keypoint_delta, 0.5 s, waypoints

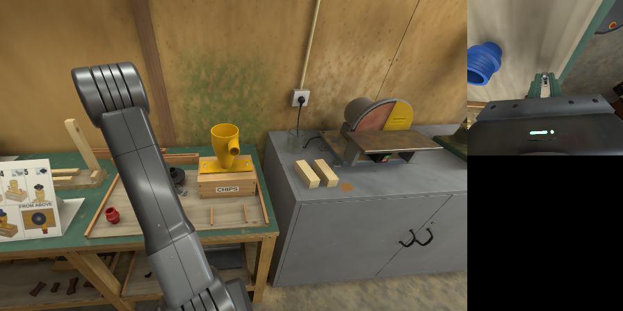R -326 678 492, -31 94 -13, 40 0 -92, 16. Base. Camera 729, 0 61 80, 100 0 0

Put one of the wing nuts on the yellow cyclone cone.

R541308508507501485494501514 B500500500
